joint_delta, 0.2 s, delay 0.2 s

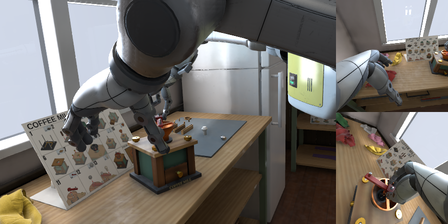R joints 82 68 -76 123 -121 68 -103, 552 -157 228, 1 4 -100, 100 9 1, 18, tips 16 32 134, 25 67 135, 6 67 135, -11 46 60. L joints 23 80 0 105 111 -67 12, 582 419 342, -9 -50 -86, -94 33 -10, 104, tips 9 10 133, 25 -112 135, 6 -113 135, -11 -113 131. Torso joints 750. Base. Camera 514 845 473, 0 -97 -23, -100 2 -8

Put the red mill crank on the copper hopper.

R497498499499495499502485t498525491i498486495m500489496r500499501 L501500499499500500500500 B500500500
